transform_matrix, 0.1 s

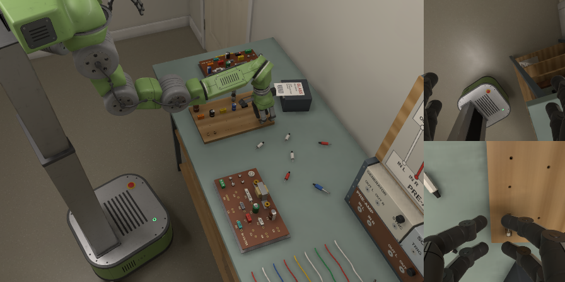R 608 -342 58, 16 -5 -99, 27 96 0, 15, tips 18 -15 147, 18 16 147, -18 16 147, -18 -15 146. L 441 447 190, 0 0 -100, 80 -60 0, 126, tips 18 74 147, 18 -74 147, -18 -74 147, -18 74 147. Base. Camera -131 -1034 1124, 37 52 -77, 81 -58 -1
right matrix: -0.950 0.268 0.158 0.608 0.264 0.963 -0.049 -0.342 -0.165 -0.005 -0.986 0.058; gripper: 0.015; thumb: 0.018 -0.015 0.147; index: 0.018 0.016 0.147; middle: -0.018 0.016 0.147; ring: -0.018 -0.015 0.146
left matrix: 0.595 0.803 0.001 0.441 0.803 -0.595 0.004 0.447 0.004 -0.002 -1.000 0.190; gripper: 0.126; thumb: 0.018 0.074 0.147; index: 0.018 -0.074 0.147; middle: -0.018 -0.074 0.147; ring: -0.018 0.074 0.147
base: 0.000 0.000 0.000

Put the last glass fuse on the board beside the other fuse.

right matrix: -0.953 0.264 0.151 0.634 0.261 0.965 -0.040 -0.329 -0.156 0.001 -0.988 0.051; gripper: 0.016; thumb: 0.018 -0.016 0.147; ring: -0.018 -0.015 0.147
left matrix: 0.595 0.804 0.000 0.441 0.804 -0.595 0.003 0.447 0.002 -0.002 -1.000 0.190
